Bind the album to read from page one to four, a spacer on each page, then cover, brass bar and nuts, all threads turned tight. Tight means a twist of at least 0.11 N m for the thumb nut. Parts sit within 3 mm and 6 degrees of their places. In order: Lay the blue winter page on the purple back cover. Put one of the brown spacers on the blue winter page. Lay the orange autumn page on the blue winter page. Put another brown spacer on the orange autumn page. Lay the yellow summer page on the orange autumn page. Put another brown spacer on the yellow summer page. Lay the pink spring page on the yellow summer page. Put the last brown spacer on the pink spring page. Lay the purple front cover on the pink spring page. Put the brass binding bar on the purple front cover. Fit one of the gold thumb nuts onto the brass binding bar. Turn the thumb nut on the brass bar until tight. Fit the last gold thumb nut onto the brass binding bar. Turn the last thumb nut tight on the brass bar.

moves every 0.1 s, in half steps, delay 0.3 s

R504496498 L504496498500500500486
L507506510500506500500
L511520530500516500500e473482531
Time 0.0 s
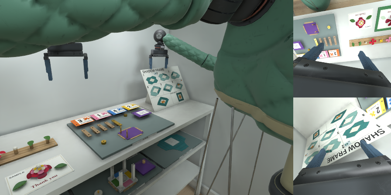C518 R524540555500600500407500462110e636533519 L429531407500600500407500462110e433494283

L516536555500524500500e458476555
L522550574500528500500e444452575
L525558586501530502500e433416594
R504498500 L526560588501532502500e431394607
L526558583502534499500e437386619
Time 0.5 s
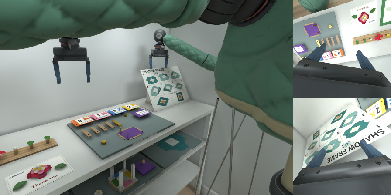C518 R524540555500600500407500462110e636533519 L432539418500600500403500477096e425489293

L523548573502530499500e448384623
L523546569502528499500e458378635
L523546569500530500500e466384647
L521546572501532502500e476402653
L525550577502532499500e487424661
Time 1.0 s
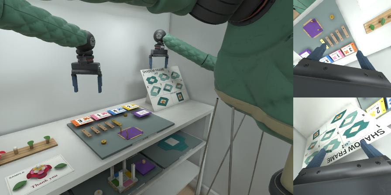C518 R524540555500600500407500462110e636533519 L437554439500600499400500505096e411461322

L527556585502536499500e494444666
L526558588502536499500
L528560587502536499500
L526556583501534502500
L524550575501530502500e528482645
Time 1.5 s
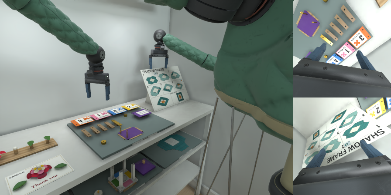C518 R524540555500600500407500462110e636533519 L442568458500600499406500533096e407443355

L523546569502528499500e544462655
L520540566502526499500e556458655
L519538560500522500500e566462653
L517534552501522502500e571470641
L514524540501524502500e564480613
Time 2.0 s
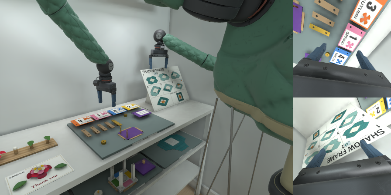C518 R524540555500600500407500462110e636533519 L448584480500600500420500560096e417433402

L510514524500520500500e543494572
Le520504535
hold
hold
hold
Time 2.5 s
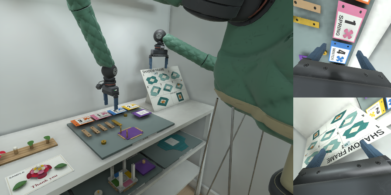C518 R524540555500600500407500462110e636533519 L450590489500600500432500573096e431426427

hold
hold
L506494499
L509492500
hold
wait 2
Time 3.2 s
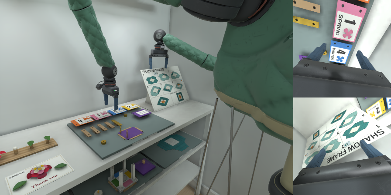C518 R524540555500600500407500462110e636533519 L450590489500600500432500573096e432425428

L504510498e504518516
L503514496e510516524
L504506498e502518513
L504498498501500502500
hold
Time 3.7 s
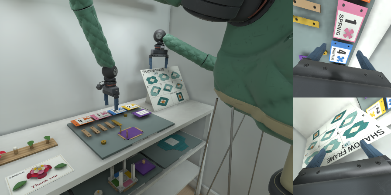C518 R524540555500600500407500462110e636533519 L451591489501600500432500573096e433425430

hold
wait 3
L504498498500500500478
hold
hold
hold
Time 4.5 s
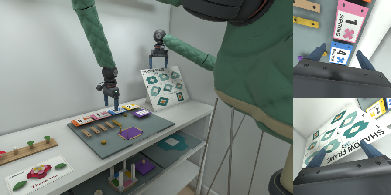C518 R524540555500600500407500462110e636533519 L451592489500600500431500573096e435424432

hold
hold
L504484500e482516482
L504462500e467512456
L507438492e451506424
L512418476e436508391
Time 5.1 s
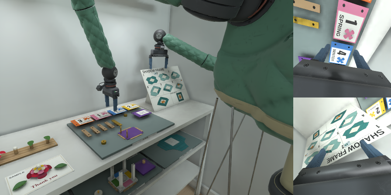C518 R524540555500600500407500462110e636533519 L451592489500600500431500573074e435424432

L523422453e442504390
L537448423e465492417
L546476405e481488445
L550490399
L550498399
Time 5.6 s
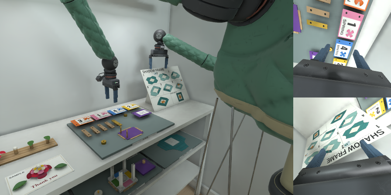C518 R524540555500600500407500462110e636533519 L453577484500600501431500573074e424422411

L549502397
L549504397
L549504397
L547504402e487514466
L544502409e488512468
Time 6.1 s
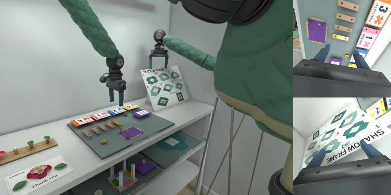C518 R524540555500600500407500462110e636533519 L464574458500600501432499573074e420418397

L536502426e487516471
L528500445
L516500470
L507498487
hold
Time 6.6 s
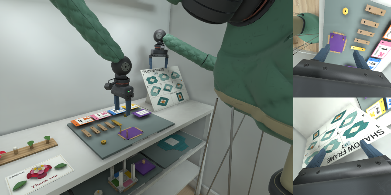C518 R524540555500600500407500462110e636533519 L475575433500600501431500573074e415421384

hold
hold
B496502500
B485506500
B473510500
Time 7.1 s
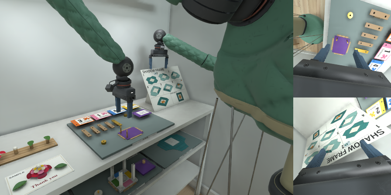C518 R524540555500600500407500462110e636533519 L477576430500600500431500573074e414423382

B467513500
B472511500
B485506501
B496502508
B501500521
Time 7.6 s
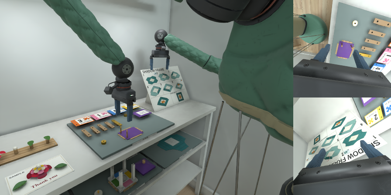C518 R525539541500600501407500462110e636533506 L478575416500600501432499573074e414423366

B501499534
B501499547
B500500558
B500501568
B500501574
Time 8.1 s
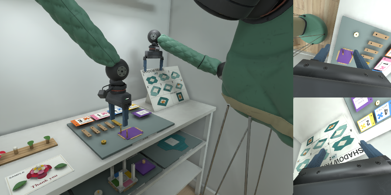C518 R511542538500600499410500456110e627533507 L473576409500600499426501568074e414423358

B500500576
B500500573
B500500569
B500500563
B500500552
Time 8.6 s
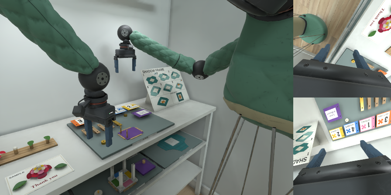C518 R467539504500600501425501434110e588533507 L462576370500600501412500547074e418423308

B500500542
B500500526
hold
hold
hold
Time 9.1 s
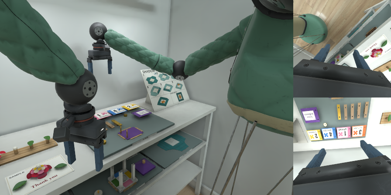C518 R440540475500600500439501421110e556533501 L461576343500600501404500529074e431423271

R507514505500522500486e499490507 L503498501500500500536 B500500500
R512532505500544500500e511482521 L503498496
R516554514501558502500e526480534
R520570521501564502500e534476541
R525582528500570500500e535472543
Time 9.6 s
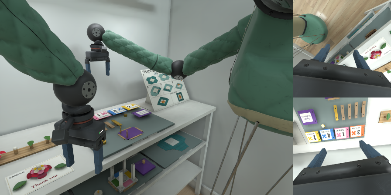C518 R439544475501600500428501431096e555531502 L461576342500600500404500528095e433423267

R525584532498576501500e532496524
R524586530498578501500e528532497
R524586526498578501500e525554478
R524586526501578502500e525558474
R524582526501576502500
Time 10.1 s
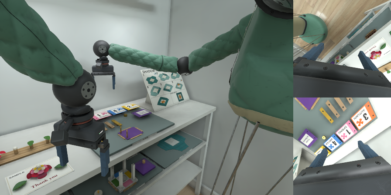C518 R444565482500600500401500488096e566530511 L462576342500600500404500528110e433423267

R522574522500572500500
R519560520500566500500
R514544515501560502500
R510530511501552502500e498524479
R505512506500532500500
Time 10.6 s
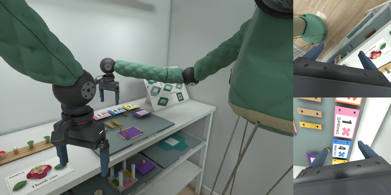C518 R449586488500600500416500554096e575545505 L462576342500600501404500528110e433423267

hold
hold
hold
hold
hold
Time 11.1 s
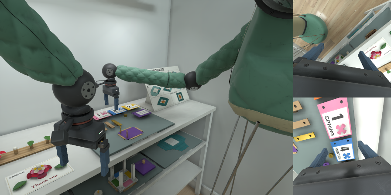C518 R450591490500600500432500573096e576549502 L461576342500600501404500528110e433423267

R504494500
L504498498
hold
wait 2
R504510498
R503524496
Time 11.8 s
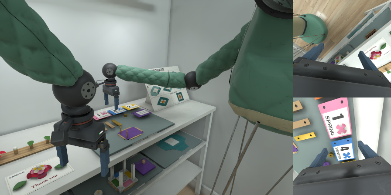C518 R451590490500600500431500573096e576549503 L461576342500600501404500528110e433423267

R503532496
R504530498
R504526498
R504520498
R502508499
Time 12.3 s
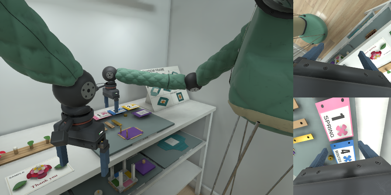C518 R451595489500600500431500573096e577550501 L461576342500600501404500528110e433423267

R503500501
hold
hold
R503498501502502499478
hold
R502496499501500502500
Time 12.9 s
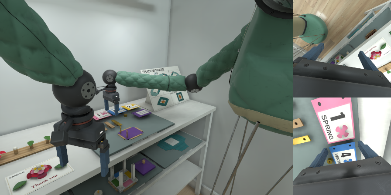C518 R451599489500600500431500573096e577552500 L461576342500600501404500528110e433423267

hold
R504492500
R506474495500500500493
R511452486500500500504e487486506
R521446453e495494503
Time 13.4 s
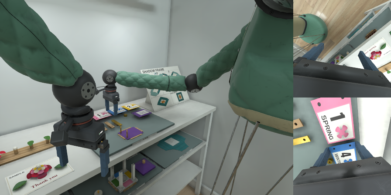C518 R451599489500600501432499573080e577552500 L461576342500600501404500528110e433423267

R538456420e503512492
R547478398e508526480
R550490394
R550500394
R550502394
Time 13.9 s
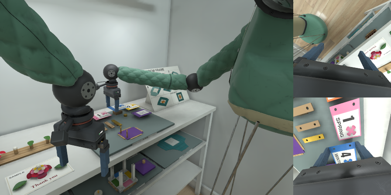C518 R455590479499600501432499573080e579552501 L461576342500600501404500528110e433423267

R548504395499500498500e503530467
R548504395e500528469
R546502401e499528467
R544502409e500528464
R533500432e496520470
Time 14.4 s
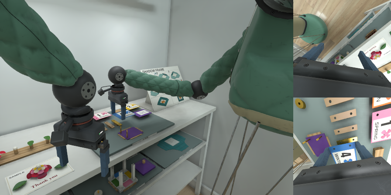C518 R469590448500600501432499573080e584562492 L462576342500600501404500528110e433423267

R522500455
R512500480
hold
hold
hold
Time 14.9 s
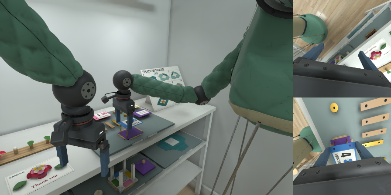C518 R477591430500600501432500573080e585568486 L462576341500600501404500528110e432423268

hold
hold
R502500499
R501504502
R501508502
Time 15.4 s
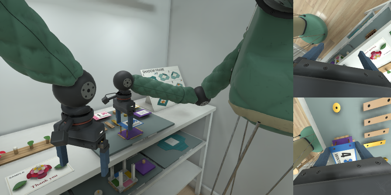C518 R477591430500600501432500573080e585568486 L461576342500600501404500528110e433423267

R503508501
R503508501
R503508501
R503510501
R503510501
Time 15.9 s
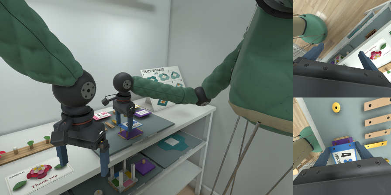C518 R477593430500600500432500573080e586568486 L461576342500600501404500528110e432423267

R503508501
R504508500
R504508498
R502510499
R503510501
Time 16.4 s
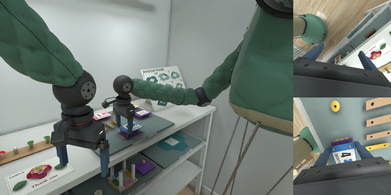C518 R477596430500600501432500573080e587569485 L461576342500600501404500528110e432423267

R503508501
R503508501
R502508499
R504510500e494498501
R503510501
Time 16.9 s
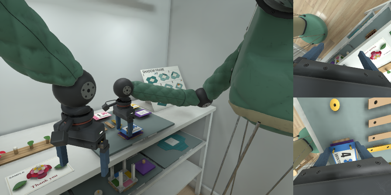C518 R477599430500600500432500573080e588570485 L461576342500600501404500528110e432423267

R503508501
R502508499
hold
hold
hold
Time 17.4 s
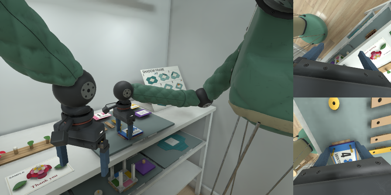C518 R477602430500600500432500573080e588570485 L461576342500600501404500528110e433423267

R503498501500500500517
hold
hold
hold
hold
hold
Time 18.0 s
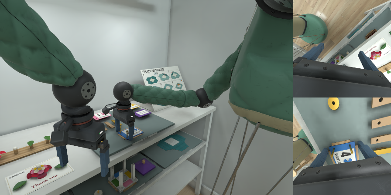C518 R477603430500600500432500573097e588570485 L461576342500600501404500528110e433423267

R504474500
R501448502
R487428513e466478513
R471428531e455468518
R450452552e453466517
R433484567e454468512
R430502571e455472509
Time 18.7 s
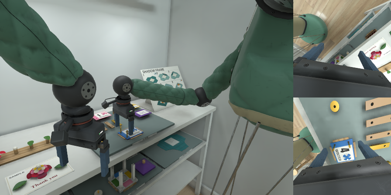C518 R476594431500600500432500573097e585568486 L462576342500600501404500528110e433423267

R437504565e459474507
R455504548499500503500e469480505
R471500531
R489500514
R498498505
